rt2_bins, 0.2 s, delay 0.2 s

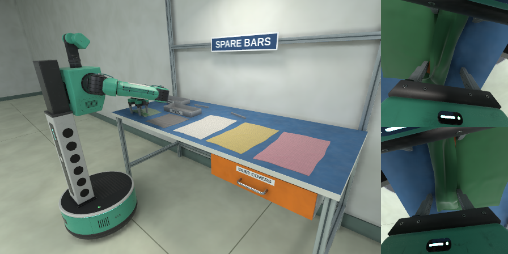R 484 -71 818, 0 0 -100, 100 -3 0, 63. L 488 45 817, 0 1 -100, -100 3 0, 84. Base. Camera -477 -1567 1332, 67 65 -36, 68 -73 -5

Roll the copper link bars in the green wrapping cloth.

0 127 128 128 128 128 128 109 123 129 128 128 128 128 70 128 128 128
